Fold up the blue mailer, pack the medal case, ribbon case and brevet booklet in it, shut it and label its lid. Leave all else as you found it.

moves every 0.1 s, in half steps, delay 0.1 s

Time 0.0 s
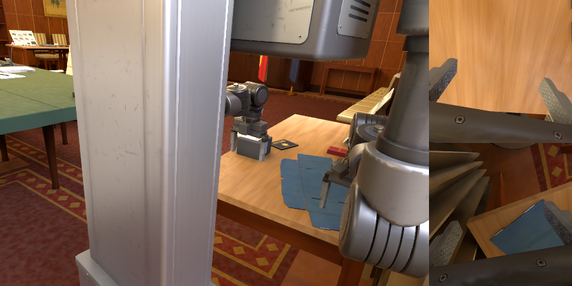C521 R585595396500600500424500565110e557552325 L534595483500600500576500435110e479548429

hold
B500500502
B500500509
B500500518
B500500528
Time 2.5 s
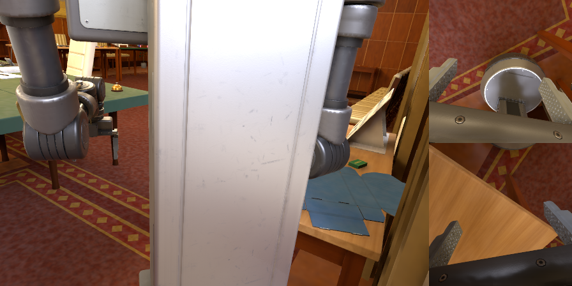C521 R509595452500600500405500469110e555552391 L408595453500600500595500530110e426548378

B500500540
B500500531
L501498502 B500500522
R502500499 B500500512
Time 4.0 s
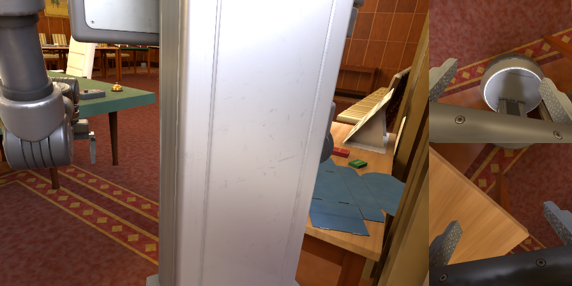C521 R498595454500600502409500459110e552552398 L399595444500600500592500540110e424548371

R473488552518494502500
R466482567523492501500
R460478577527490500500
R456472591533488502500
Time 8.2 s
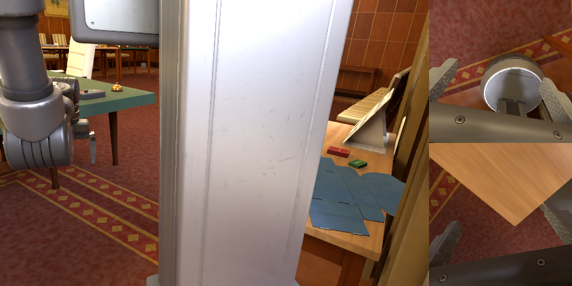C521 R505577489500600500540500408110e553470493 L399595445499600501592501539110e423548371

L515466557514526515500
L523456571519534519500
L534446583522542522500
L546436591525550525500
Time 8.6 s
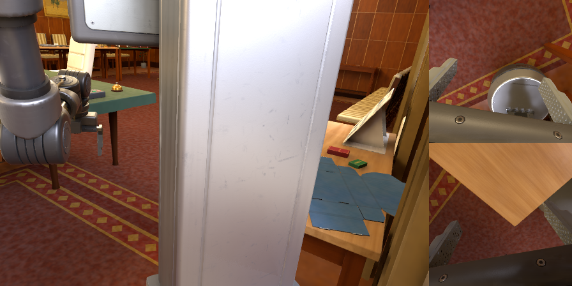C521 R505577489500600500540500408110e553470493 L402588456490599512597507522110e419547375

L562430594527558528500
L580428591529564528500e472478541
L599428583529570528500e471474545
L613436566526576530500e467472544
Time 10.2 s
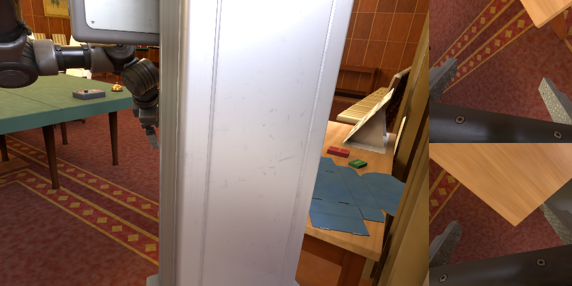C521 R505577489500600500540500408110e553470492 L458572461508583555517553417110e389515408

L454522435458466480500e464420534
L443520431458464486500e465422529
L437514435458462493500e469426524
L432510438461460496500e474432517
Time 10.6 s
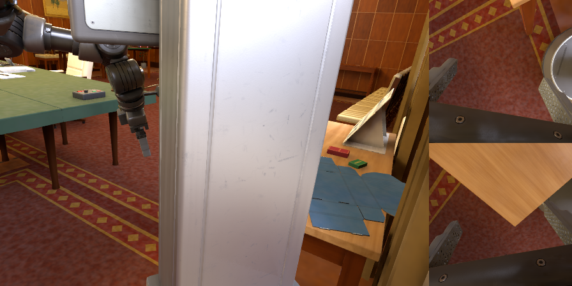C521 R505577489500600500540500408110e553470492 L448577447511594531542524412110e380497416

L433504440464460501500e476438515
L436500445470462503500e479444512
L441496454473464506500e484452510
L450496461477468505500e487458506
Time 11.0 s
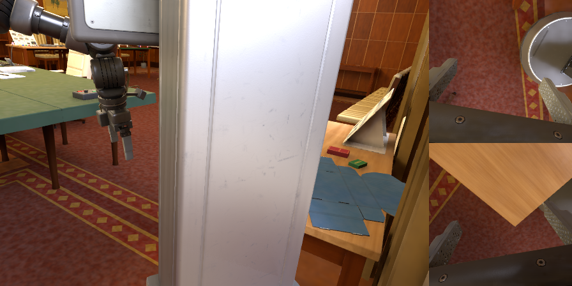C521 R505577489500600500540500408110e553470492 L437578437506599514560508421110e377489417

L460496468482476505500e494466506
L470496476486482504500
L480496485491488503500
hold
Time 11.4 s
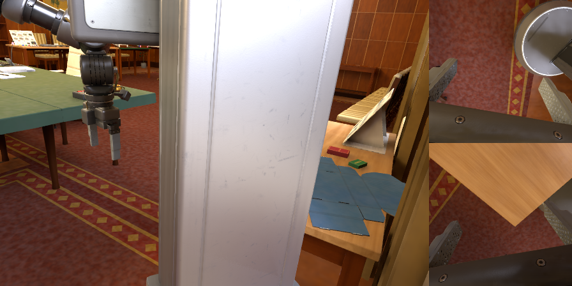C521 R505577489500600500540500408110e553470492 L428578431501600501574500433110e374482418

hold
hold
hold
B500500504
B500500514
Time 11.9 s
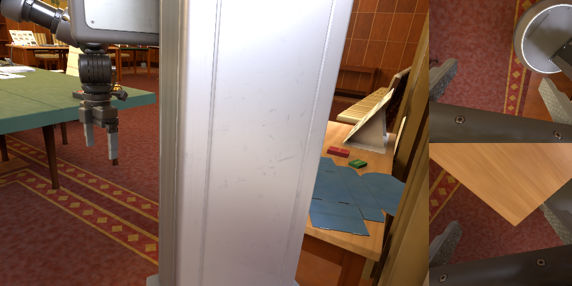C521 R505577489500600500540500408110e553470493 L427577430500600500575500434110e374482418

B500500527
R496500499 L497500497 B500500540
R494498498 B500500551
R494498498 B500500561
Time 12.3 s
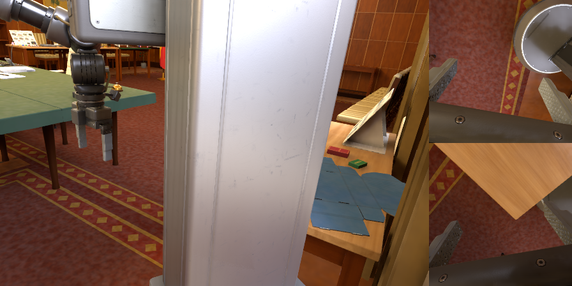C521 R497578489500600500546500411110e544470496 L423577425500600500579500439110e370482410

B500500568
R498500499 B500500575
L499500497 B500500579
R498500499500498500500 B500500580
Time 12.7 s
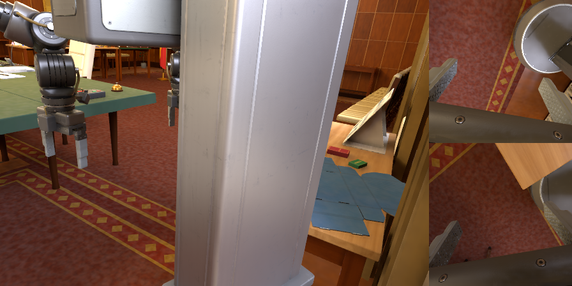C521 R471577486500600500562500422110e516470502 L411577410500600500589500455110e362482384

B500500580
B500500578
B500500575
B500500568
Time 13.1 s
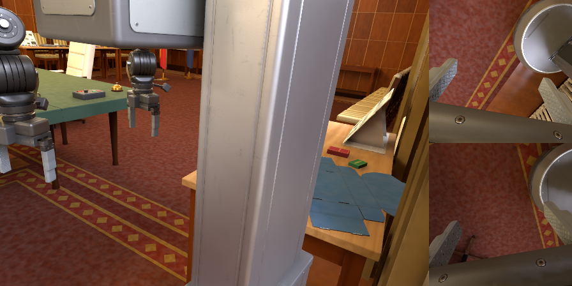C521 R438577475500600500581500441110e474470501 L400578385500600500598500480110e360482345

L501498502 B500500560
R503500500 B500500549
B500500538
R504500502 B500500526
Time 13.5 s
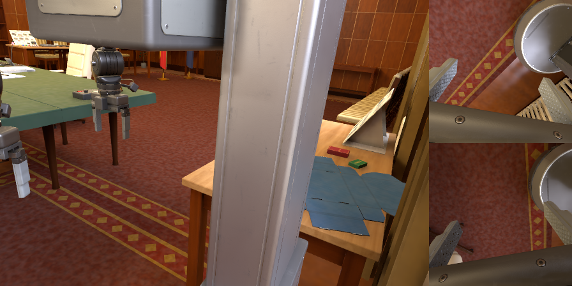C521 R421577464500600500589500454110e457470497 L396577370500600500600500495110e362482328

L502500503 B500500513
R504500502500502500500
L502500503
hold
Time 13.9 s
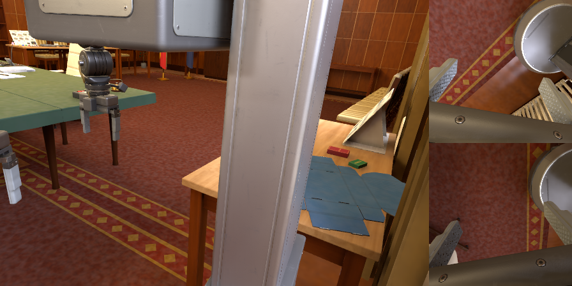C521 R416577461500600500590500457110e450470496 L396577366500600500600500499110e364482322

hold
hold
hold
B505500500
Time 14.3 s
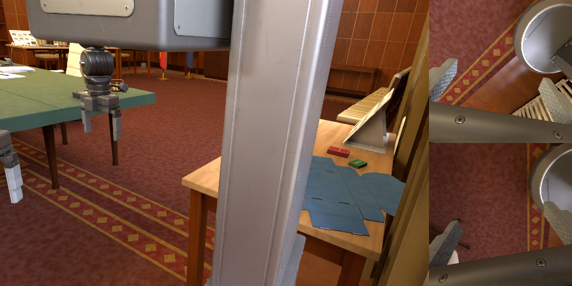C521 R416577461500600500590500457110e450470496 L396577366500600500600500499110e364482322

B516500500
B530500500
B543500500
B553500500
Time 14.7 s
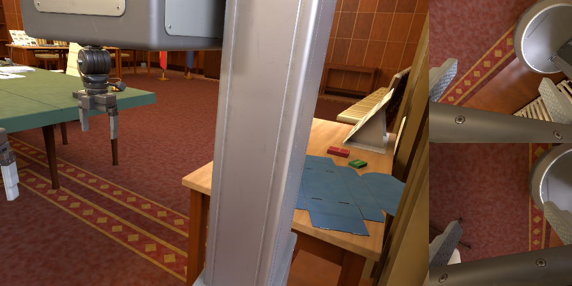C521 R410577464499600500590501457110e441470500 L390577369500600500600500499110e354482326

B559500500
B561500499
B559500499
B553500499
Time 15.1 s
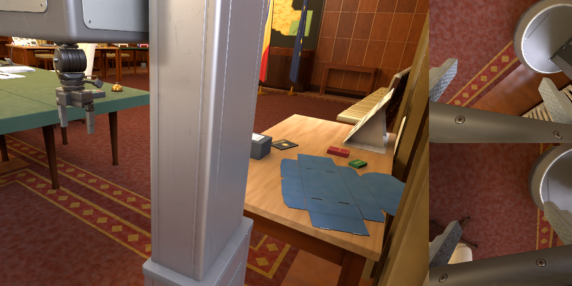C521 R390578474500600500590500457110e424470508 L369578379501600500600499499110e337482334

B544500500
B533500500
B518500500
B506500499
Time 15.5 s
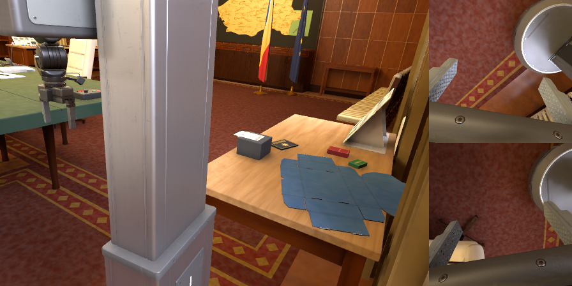C521 R371578483501600500590499457110e406470517 L351578388501600500600499499110e319482343

B503500496
B506500491
B511500485
B516500480
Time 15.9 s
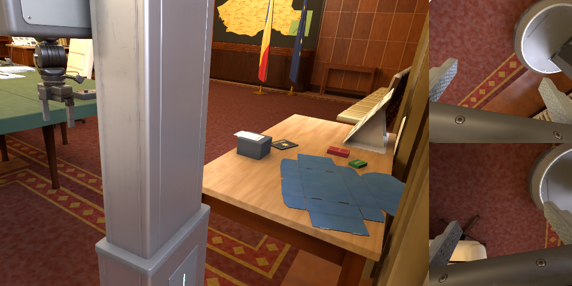C521 R373577483500600500590500456110e406470518 L351577389500600500600500498110e317482345

B520500475
R499502503 B524499470
L503498501 B528499465
B531499461
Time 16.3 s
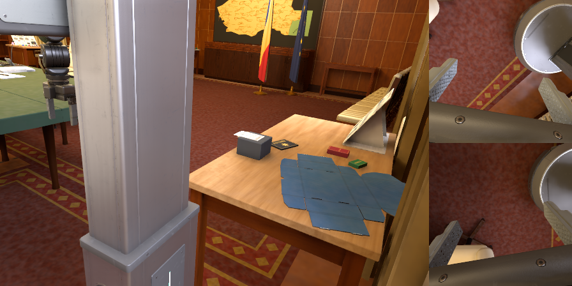C521 R373578495500600500586500449110e410470527 L343578402500600500599500490110e305482364

B534499458
B538498452
B543498447
B545498444
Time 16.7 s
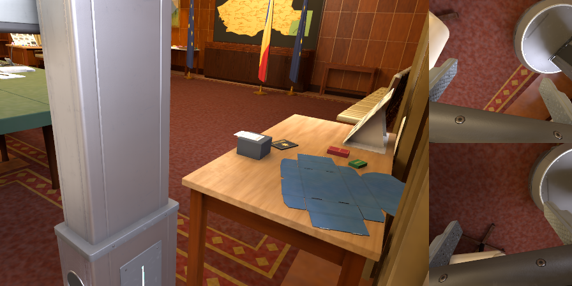C521 R375577508500600500580500440110e415470536 L336577419500600500598500479110e295482383

R503500503 L503500503 B548497441
B551497436
B554497434
B557496430
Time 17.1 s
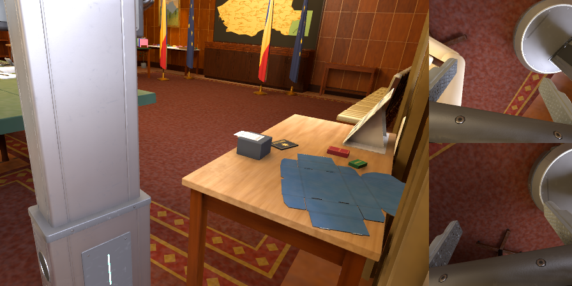C521 R382577530500600500568500427110e426470550 L328577449500600500593500463110e281482420

L499500502 B559496425
B560495425
B563495423
B566495419
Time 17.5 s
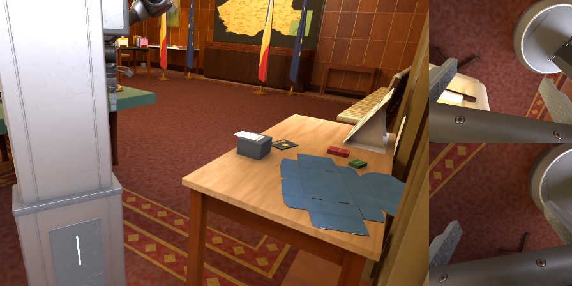C521 R397577557500600500549500413110e447470567 L325578491500600500581500441110e273482481

B568495418
B568494415
B570494412
B570494414
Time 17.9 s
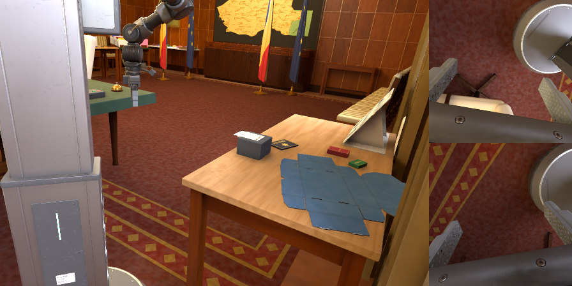C521 R418577580500600500526500403110e470470578 L332578534501600500564499423110e280482537

B572494413
R504500498 B572493410
L502500500 B573493410
B573493411
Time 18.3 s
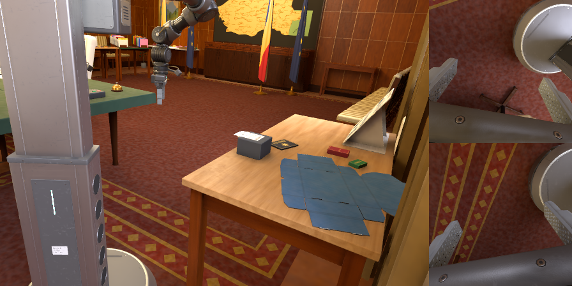C521 R447577598500600500500500400110e497470583 L352577576500600500542500409110e302482593

B573493413
B571493412
B572493412
B571493414
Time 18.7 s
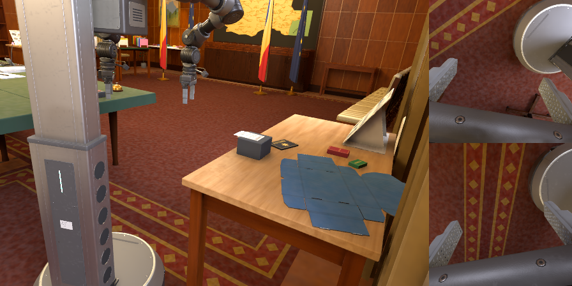C521 R480578609500600500474500404110e523470581 L382578612500600499517499401110e339482642

B570494416
B568494418
B568494419
B566494421
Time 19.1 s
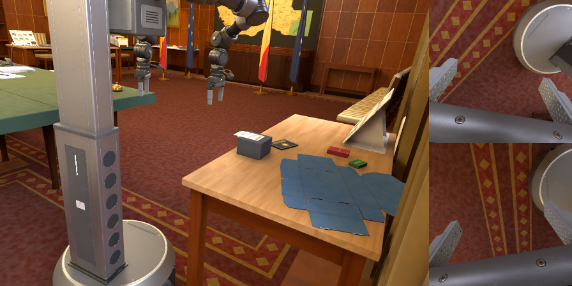C521 R513578610500600500450500413110e547470572 L419578638500600499492499400110e384482677

B564495425
B561495428
R499498499 B559496431
B556496434
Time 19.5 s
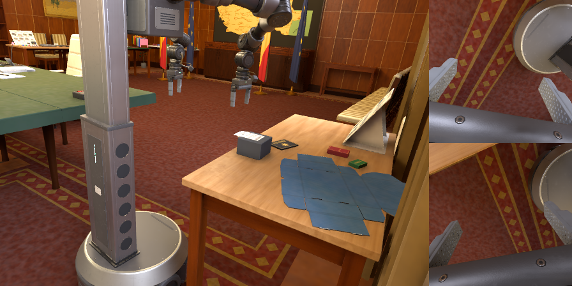C521 R543578604500600500431500427110e567470559 L458578653500600499469499405110e432482699

B554496438
B552497439
B549497444
R500500500 B545498448
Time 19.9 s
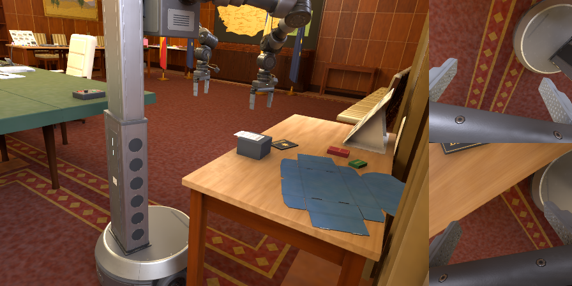C521 R566577594500600500419500442110e581470545 L492578658500600500451500413110e474482708

B543498451
B540498456
B536498459
B532499464
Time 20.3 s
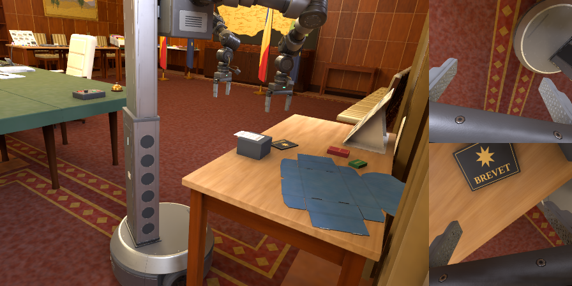C521 R582577582500600500410500455110e589470533 L520578657500600500438500422110e509482710

B528499470
R497498501 L496498501 B525499473
B521500477
B517500482
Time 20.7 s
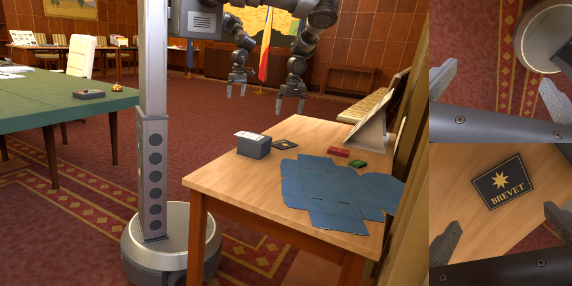C521 R592577574500600500407500465110e594470525 L537577654500600500430500428110e530482708

L498500501 B513500486
R498498501 B510500488
B506500492
B502500494
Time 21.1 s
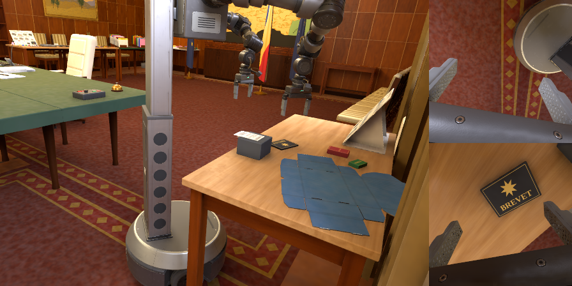C521 R596577571500600500405500468110e596470523 L545578654500600500428500431110e537482708

B500500490
B499500480
R498500498 B499500467
L503500496 B500500457
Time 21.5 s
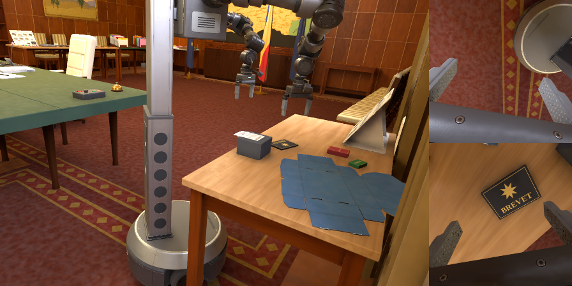C521 R596577569500600500405500470110e595470520 L546577652500600500426500432110e540482706

R501502494 B500500448
B500500440
B500500432
L498498498 B500500427
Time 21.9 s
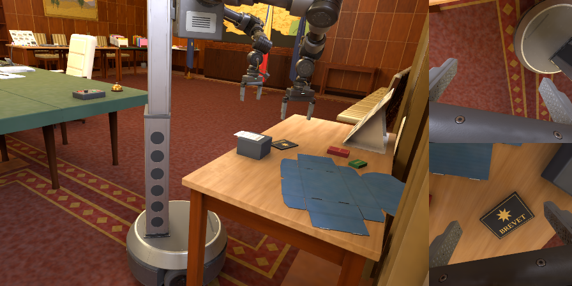C521 R591578547500600500401500486110e579470496 L556578637500600500416500446110e561482690

B499500423
R498500498 B499500419
B500500416
B500500415
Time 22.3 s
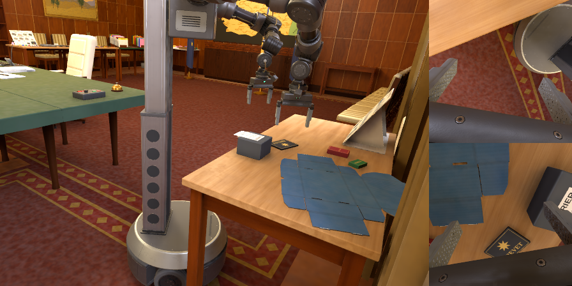C521 R578577520500600500400500509110e554470472 L564577616500600500406500466110e581482665

B500500419
B499500421
B499500426
B499500432
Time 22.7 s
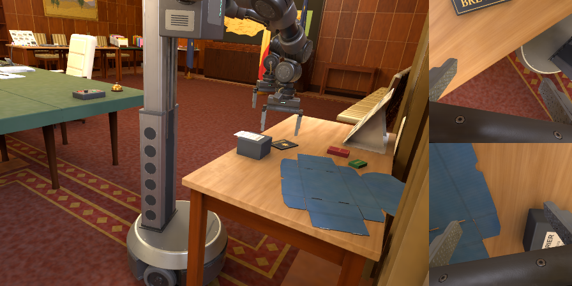C521 R561578498500600500404500529110e532470459 L567577595500600500401500486110e593482643

B500500438
B500500447
R503500501 L501500502 B500500458
B499500468
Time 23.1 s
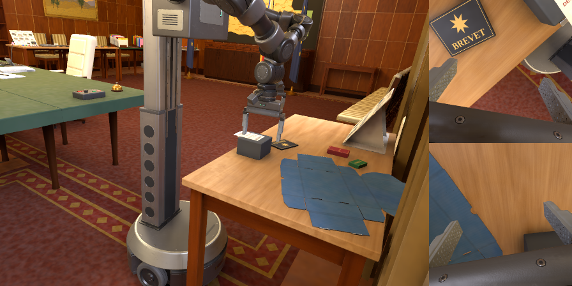C521 R541578481500600500412500547110e504470448 L566577575500600500400500505110e601482616

R502498503 L501500504 B499500479
B500500490
R502498503 L501500504
hold
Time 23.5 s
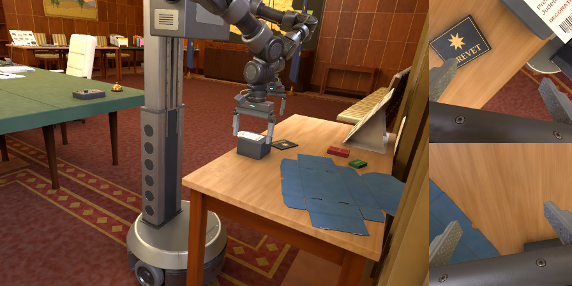C521 R535577477500600500415500552110e498470446 L565577570500600500401500511110e602482611

hold
hold
hold
hold
